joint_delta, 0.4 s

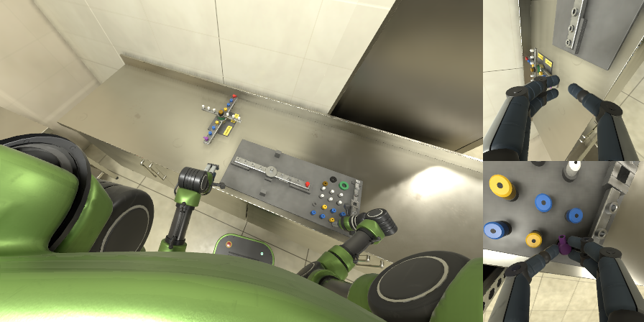R joints 43 -7 96 20 -107 31, 348 -423 42, 19 -20 -96, 25 -94 24, 12, tips 0 -14 144, 12 15 146, -12 14 146. L joints 0 -30 136 0 -96 0, 394 220 212, 77 0 -64, -64 0 -77, 13, tips 0 16 145, 12 -14 146, -12 -14 146. Torso joints 824. Base. Camera 94 15 941, 46 12 -88, 24 -97 0

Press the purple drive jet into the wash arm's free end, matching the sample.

R420473572535497621488t500504498i500494498m500498499 L500500500500500500501t500500500i500500500m500500500 B500500500
